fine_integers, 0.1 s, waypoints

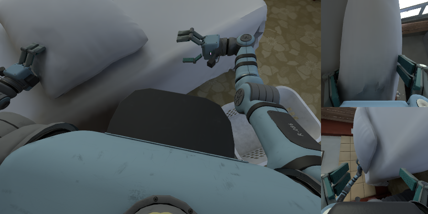R 518 15 647, 1 96 -29, 2 -29 -96, 120. L 378 556 628, 96 -10 -26, 24 -17 96, 111. Head 11 69. Camera 75 11 1117, 36 7 -93, 20 -98 0
51832,1550,64700,-18689,-156,-251,11996,37844,55621,62787,15704,12211,10923,11069,1967,12000

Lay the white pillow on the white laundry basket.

51893,1545,64688,-18716,-129,-275,11999,38380,55590,62767,15582,12235,10977,9186,1967,12000
